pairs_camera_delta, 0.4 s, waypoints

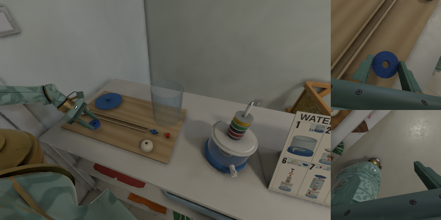R 437 537 301, 0 74 67, 72 46 -52, 110. L -352 64 659, 56 61 57, 2 67 -74, 51. Base. Head 36 42. Camera 1337, 0 -74 -67

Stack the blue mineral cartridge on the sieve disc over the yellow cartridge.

R: position x=+0 y=+0 z=+0 | L: position x=+127 y=-29 z=-69 rotation rx=-0.1 ry=-1.3 rz=-2.0 grip=-10 | base forward=+0 left=+0 turn_left=+0.0 | head pan=-0.1 tilt=+0.0
